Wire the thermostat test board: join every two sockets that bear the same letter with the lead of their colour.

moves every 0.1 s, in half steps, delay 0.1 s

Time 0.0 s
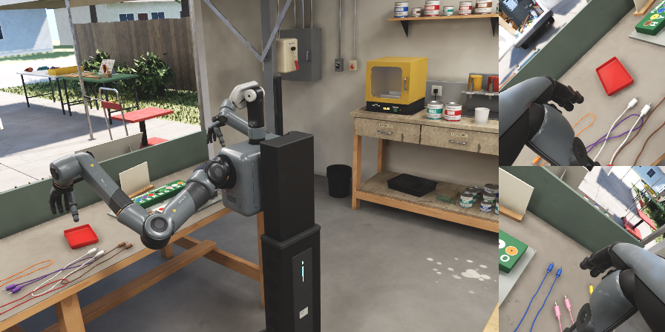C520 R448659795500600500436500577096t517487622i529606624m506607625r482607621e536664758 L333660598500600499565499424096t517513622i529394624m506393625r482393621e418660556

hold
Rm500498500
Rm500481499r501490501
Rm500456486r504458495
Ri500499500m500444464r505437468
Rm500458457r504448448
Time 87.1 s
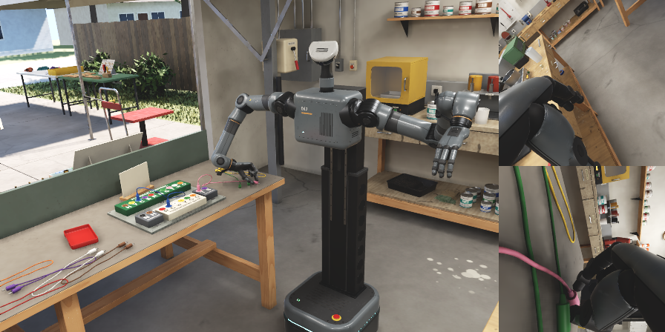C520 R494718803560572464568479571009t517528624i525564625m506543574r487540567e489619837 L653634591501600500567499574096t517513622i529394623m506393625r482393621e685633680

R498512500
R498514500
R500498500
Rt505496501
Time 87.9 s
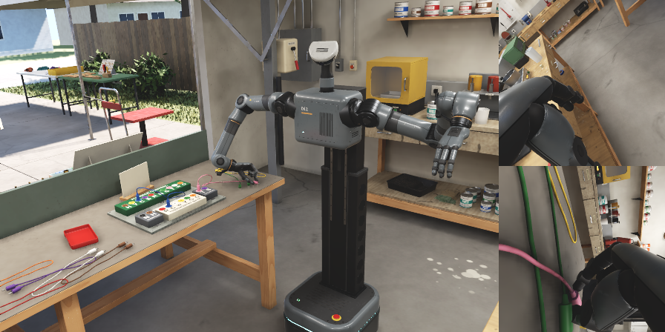C520 R494718803559572464568480571008t516529624i525564625m506543574r487540567e489620837 L654634591501600500567499574096t517513622i529394623m506393625r482393621e685633680

hold
Rt502500500
R498508500t501506500i500496500
R498514500t500506500
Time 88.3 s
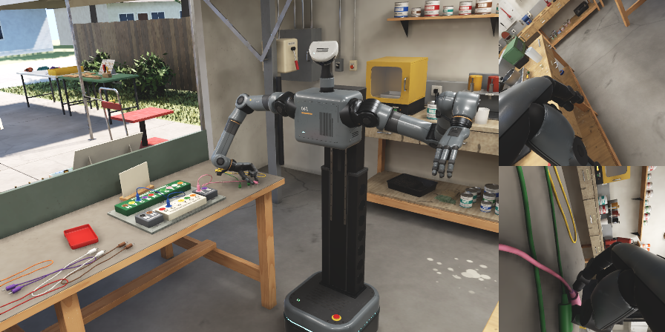C520 R494718803559572464568480571008t516529624i525564625m506543574r487540567e489620837 L654634591501600500567499574096t517513622i529394623m506393625r482393621e685633680

R500516502t501505500i499496500
Rt503504500i500496500
R498514502t503504499i500496499r500500499
Rt503511496i499490496m500500498r500500497
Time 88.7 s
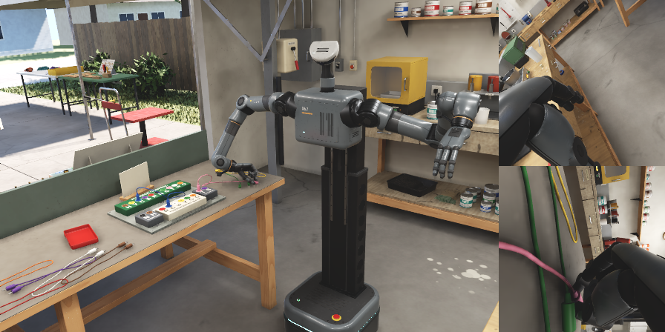C520 R494719803560572464568479571001t515534624i525561625m506543574r487540567e489621837 L654634590501600500567499574096t517513622i529394623m506393625r482393621e685633680

Rt504517494i499483493m500500497
Rt504516494m500500497r500500497
R498502502m500500497r500500497
R498486500m500500497r500500497
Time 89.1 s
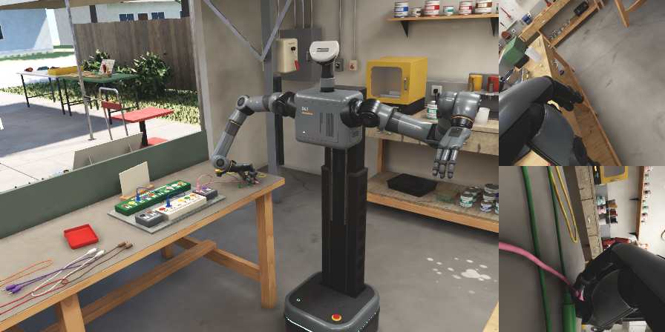C520 R494719803560572465568478570000t515537622i525561624m506543571r487540564e489622837 L654634590501600500567499574096t517513622i529394623m506393625r482393621e685633680

R498464500i499484494m500500497r500500497
R500446500t504509497i499490496m500500497r500500497
R502458498t503506499i499494498m500500497
R502480498m500500497r500501497
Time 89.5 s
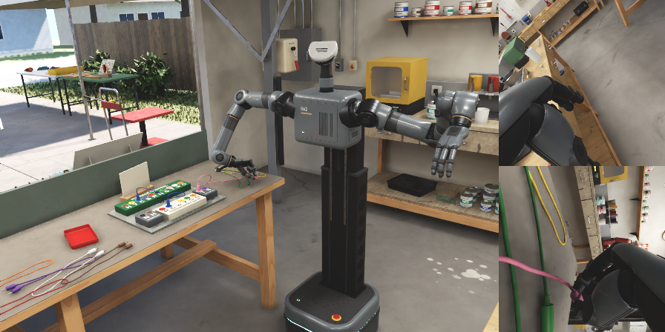C520 R494711803559572464568479571000t514536623i525560624m506543568r487540560e488613836 L653633591501600500567499574096t517513622i529394623m506393625r482393621e685633680

Rm500500497
Rt503507498m500501498
Rm500501498r500501499
hold
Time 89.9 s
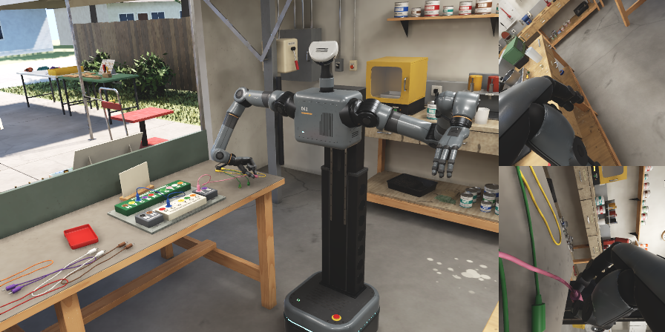C520 R494710803559572464568479571000t515536623i525560624m506544564r487541557e488611836 L653633591501600500567499574096t517513622i529394623m506393625r482393621e685633680

hold
R498472500
R492446500504506500500
R474440497514524498500
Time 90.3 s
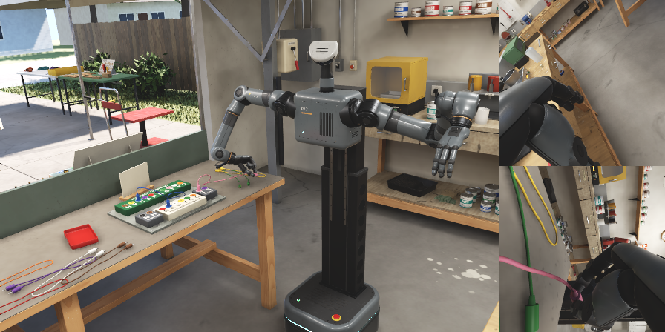C520 R494706803559572464568479570001t515535623i525560624m506544563r487542557e487608835 L653634591501600500567499574096t517513622i529394623m506393625r482393621e685633680

R454448492522544499500t502509497i499492497r500501500
R440462492526554499500t502511497i499490497
R434476492528558499500t502513496i499488496
R434484492528558495500t503514495i499486495
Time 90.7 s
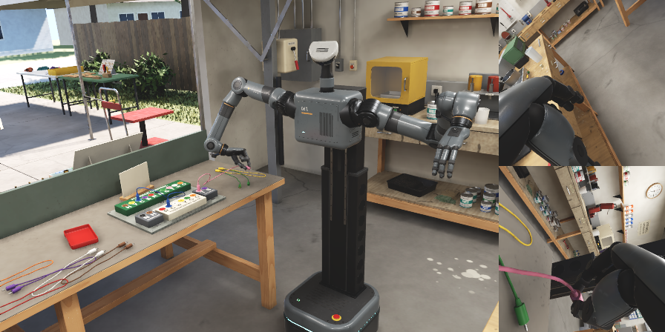C520 R483697801547578459586469540000t515536623i525560624m506544563r486543557e485596830 L654634590501600500567499574096t517513622i529394623m506393625r482393621e685633680

R436486490528558493500t504515494i499485494
R436486490528558493500t505516494i499484494
R436486490528558491500
R436486488526558489500
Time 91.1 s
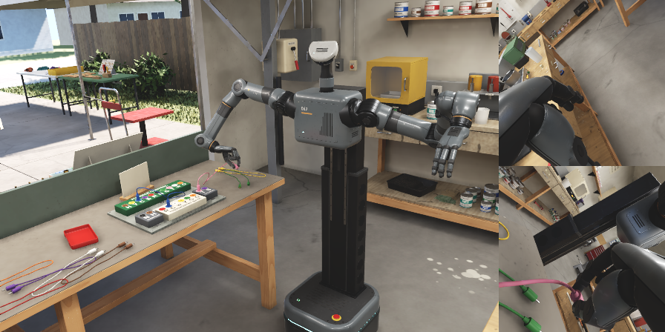C520 R468693799534585460592460493000t514537622i525560624m506544563r486543557e486599832 L653634591501600500567499574096t517513622i529394623m506393625r482393621e685633680

R434486488524558487500
R434486490525558485500
R434486490525558485500
R434486490523558483500
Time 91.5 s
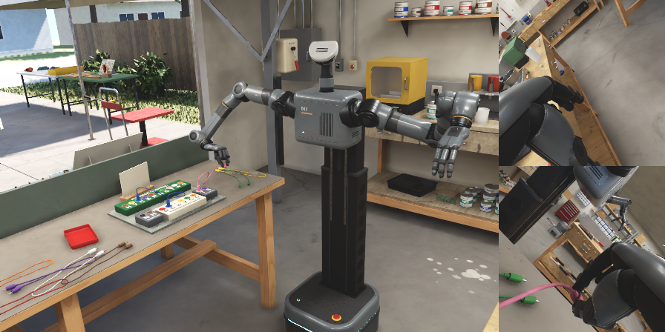C520 R454690797527589463574457448000t514537622i525560625m506544563r486543557e486603833 L653634591501600500567499574096t517513622i529394623m506393625r482393621e685633680

R432486490523558481500
R432488488521560479500
R432488490519560479500
R432486490517558477500
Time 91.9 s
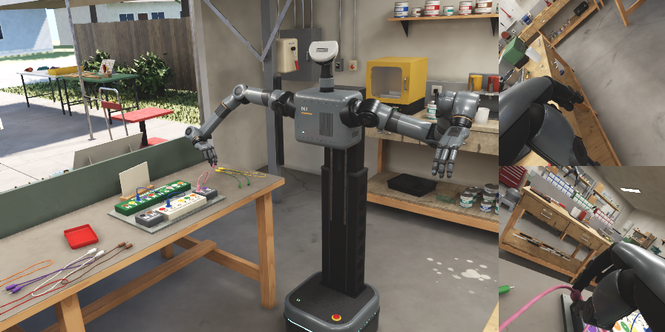C520 R440687794525591466536459416000t514537622i525560625m506544563r486543557e486606834 L653634591501600500567499574096t517513622i529394623m506393625r482393621e685633680

R432486490517558477500
R432488490515558476500
R432488492513558474500
R434488492511558472500
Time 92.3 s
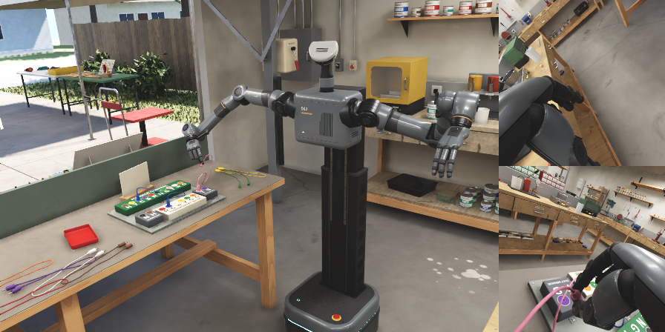C520 R425684792528590465490467406000t514537622i525560625m506544563r486543557e486607834 L653634591501600500567499574096t517513622i529394623m506393625r482393621e685633680

R432488492509560472500
R432488492507560472500
R432490492507558472500
R432494492505558472500
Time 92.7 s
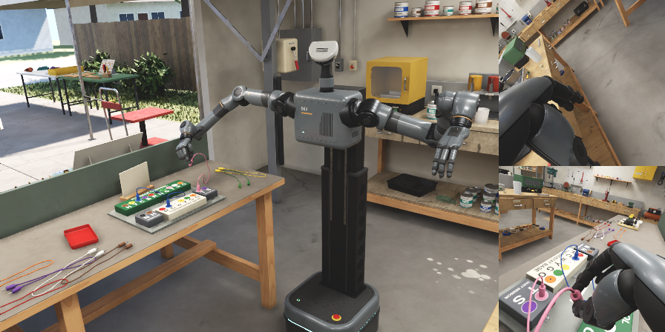C520 R411681790531585457445479419000t514537622i525560625m506544563r486543557e485608833 L653634591501600500567499574096t517513622i529394623m506393625r482393621e685633680

R432498492503560472500
R434500492501560472500
R434500492499558472500
R434502494495558472500
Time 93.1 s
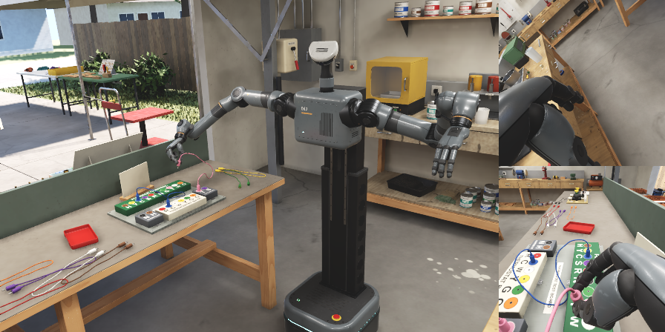C520 R396680788528579445413496451000t514537622i525560625m506544563r486543557e483609831 L653634591501600500567499574096t517513622i529394623m506393625r482393621e685633680

R434506494493560474500
R436522494495558474500
R444540494495552476500
R464564495496532486500t507515495i499484493
